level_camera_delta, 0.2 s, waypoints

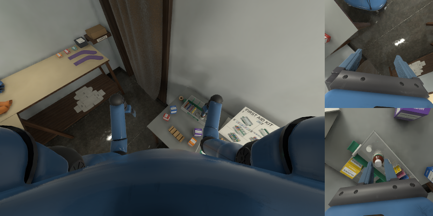R 363 841 388, 0 100 1, -97 0 -25, 32. L -259 742 332, -1 100 4, -100 -1 -3, 94. Base. Camera 938, 0 88 47, 100 0 0

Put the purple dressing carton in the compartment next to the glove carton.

R490487479500529501540 L500500500 B500500500
